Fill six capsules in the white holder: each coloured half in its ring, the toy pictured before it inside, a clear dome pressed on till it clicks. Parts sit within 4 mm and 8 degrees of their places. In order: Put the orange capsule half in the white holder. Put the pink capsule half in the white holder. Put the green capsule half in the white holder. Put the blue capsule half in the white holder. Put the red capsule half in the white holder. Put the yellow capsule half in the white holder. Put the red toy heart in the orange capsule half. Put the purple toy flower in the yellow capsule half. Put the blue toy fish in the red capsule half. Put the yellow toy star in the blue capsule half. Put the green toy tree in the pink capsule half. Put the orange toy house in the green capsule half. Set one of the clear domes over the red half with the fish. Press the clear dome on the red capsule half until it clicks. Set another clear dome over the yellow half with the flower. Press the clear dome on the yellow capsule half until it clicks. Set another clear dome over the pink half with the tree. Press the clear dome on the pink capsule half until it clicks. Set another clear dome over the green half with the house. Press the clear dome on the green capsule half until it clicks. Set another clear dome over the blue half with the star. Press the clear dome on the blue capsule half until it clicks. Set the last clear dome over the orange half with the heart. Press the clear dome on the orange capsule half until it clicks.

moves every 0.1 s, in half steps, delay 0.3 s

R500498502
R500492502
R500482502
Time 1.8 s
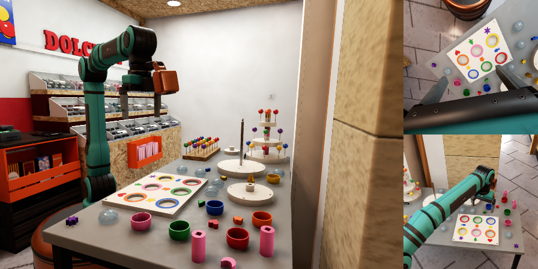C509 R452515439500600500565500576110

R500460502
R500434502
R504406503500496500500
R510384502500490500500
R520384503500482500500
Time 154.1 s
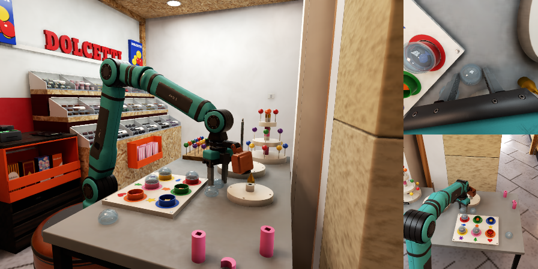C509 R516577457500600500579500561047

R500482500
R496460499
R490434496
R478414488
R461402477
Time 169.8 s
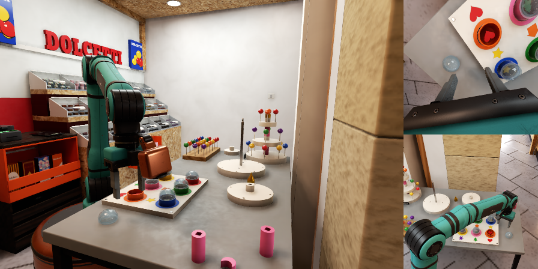C509 R450564400501600500568499573063

R485510493500500500500
hold
hold
hold
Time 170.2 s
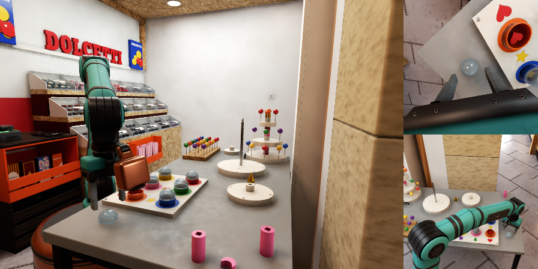C509 R440568394500600500568500573063

hold
R500506502
R500516502
R500530502
R498538502
R498538502
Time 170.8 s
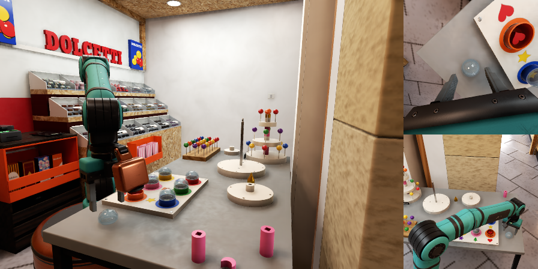C509 R440569394500600500568500573063

R500532502
R499522504
R500512502
hold
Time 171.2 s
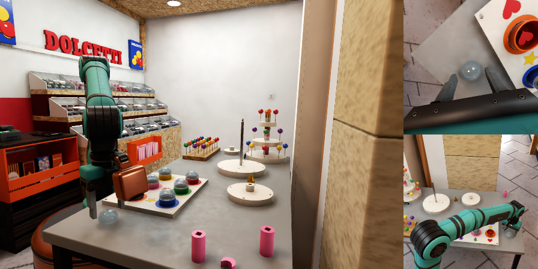C509 R439575394500600500568500573063

R500500502
hold
R500498502500500500480
hold
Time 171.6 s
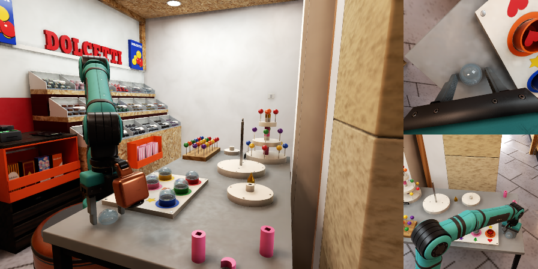C509 R439577394500600500568500573063

hold
hold
R500492502
R499482504
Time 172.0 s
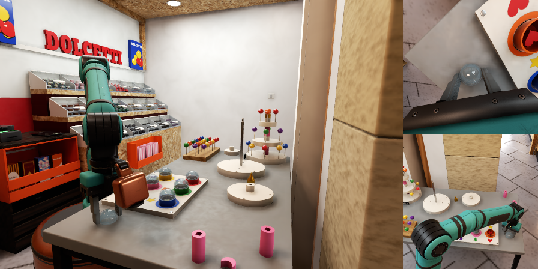C509 R439577394500600500568500573047

R503464509
R506442515
R511430534
R519434560
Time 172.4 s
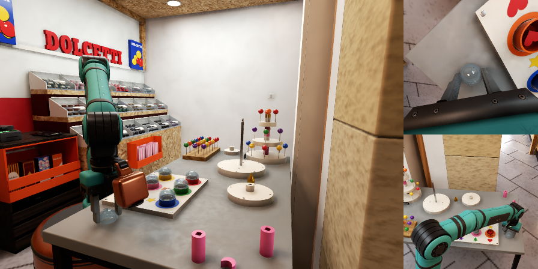C509 R439576394500600500568500573047

R528448590
R536468613
R539484622
R536494615
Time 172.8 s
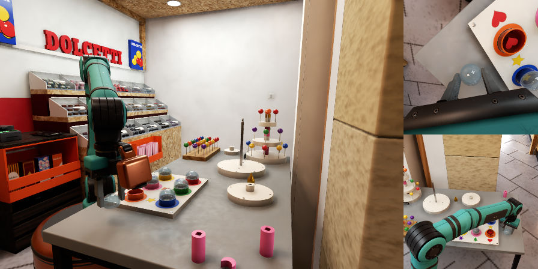C509 R442566401500600500568500573047

R531500596
R521506570
R513506545
hold
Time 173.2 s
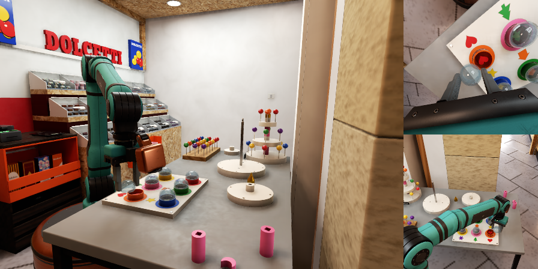C509 R447565418500600500568500573047

hold
hold
hold
R500504502
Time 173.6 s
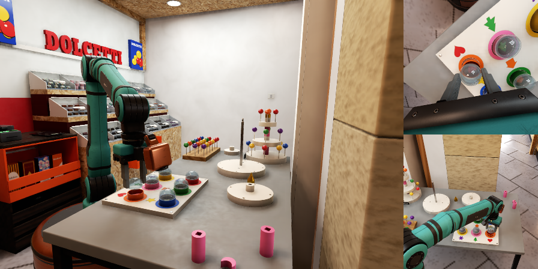C509 R449566424500600500568500573048

R502508502
R502514502
R500514502
R500512502
R500508502
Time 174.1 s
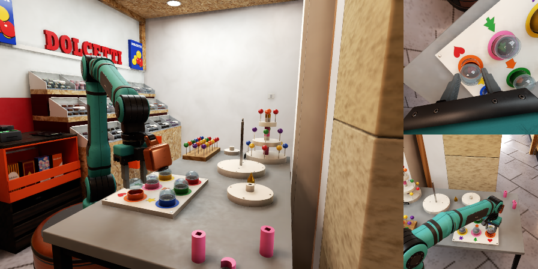C509 R449567424500600500568500573048

hold
R500500502500500500511
hold
hold
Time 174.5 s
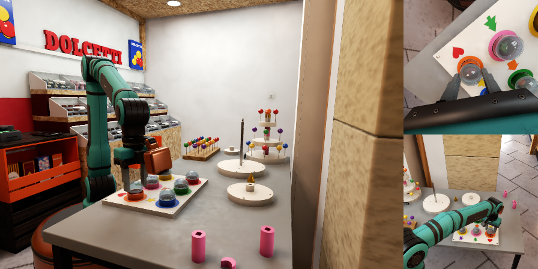C509 R449569424500600500568500573049

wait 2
R500488502
R500476502
R498468502
R498466502500500500460
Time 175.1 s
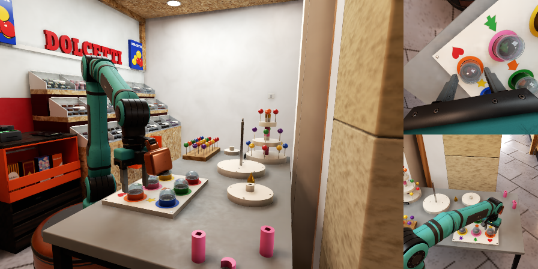C509 R449569424500600500568500573060

R498474502500500500460
R500482502500500500471
R500490502
hold
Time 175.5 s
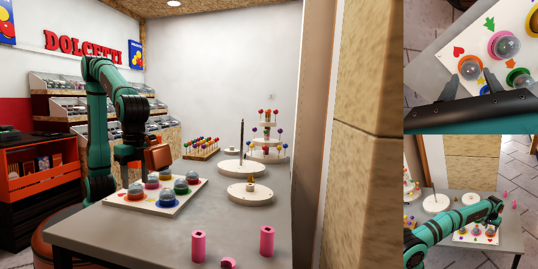C509 R449565424500600500568500573034

hold
hold
hold
hold
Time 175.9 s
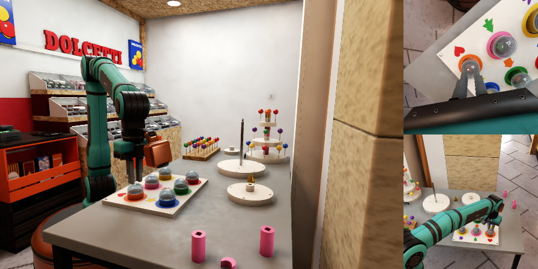C509 R449564424500600500568500573016

R500506502
R498514502
R497524504
R497528504
R499532504
R500538502
hold
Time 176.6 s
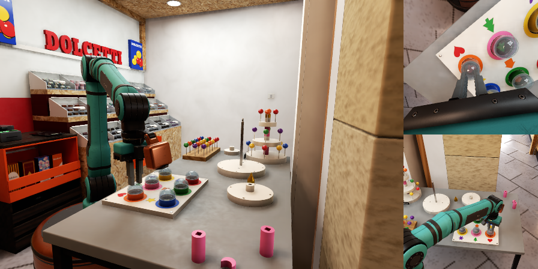C509 R449565424500600500568500573016

hold
R498526502
R498514502
R498494502
R497472504
R497436504
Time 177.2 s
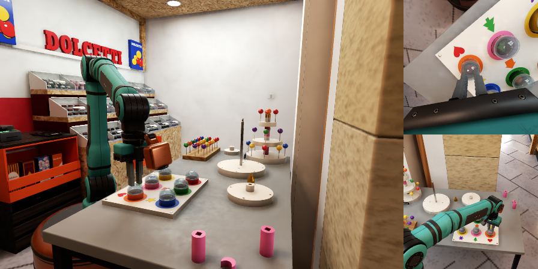C509 R449566424500600500568500573016

R497398504498500500540
R499372504498500500540
R500370502500500500531
R500390502
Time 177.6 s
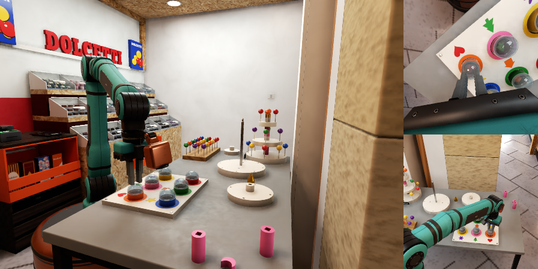C509 R449561424500600500568500573018

R500418502
R498450502
R500474502
hold
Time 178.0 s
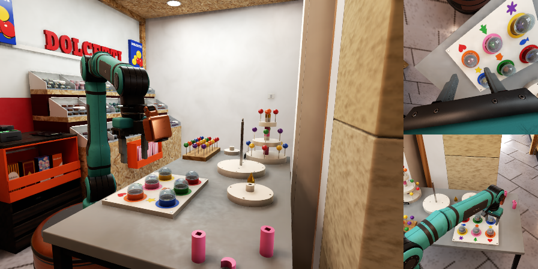C509 R449543424500600500568500573060

hold
hold
hold
hold
